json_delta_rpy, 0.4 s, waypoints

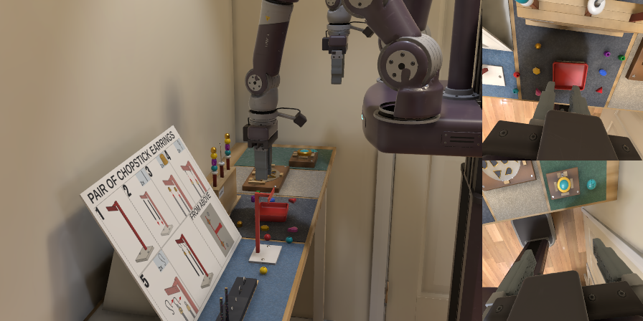R 238 -337 1082, -1 0 -100, 0 -100 0, 94. L 379 83 923, 0 0 -100, -7 -100 0, 26. Base. Camera 117 1372 1389, 23 -92 -31, -97 -23 -2

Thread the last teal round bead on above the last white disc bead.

{"right": {"position": {"x": -0.4, "y": 0.0, "z": 0.2}, "rotation": {"roll": 0.3, "pitch": -0.2, "yaw": 0.0}}, "left": {"position": {"x": -67.6, "y": 25.0, "z": -30.0}, "rotation": {"roll": -0.1, "pitch": 0.1, "yaw": 5.3}, "grip": 0.29}, "base": {"forward": -0.1, "left": 0.0, "turn_left": 0.0}}
